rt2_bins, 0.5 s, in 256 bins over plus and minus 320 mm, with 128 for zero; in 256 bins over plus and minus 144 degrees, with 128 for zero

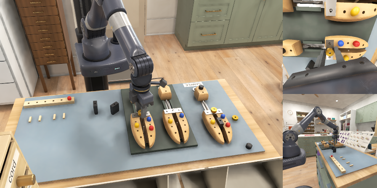R 619 79 78, 0 1 -100, 99 16 0, 31. Base. Camera 1285 -153 766, -72 25 -64, 32 95 1

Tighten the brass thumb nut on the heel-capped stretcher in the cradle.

0 128 128 128 128 128 135 225 128 128 128
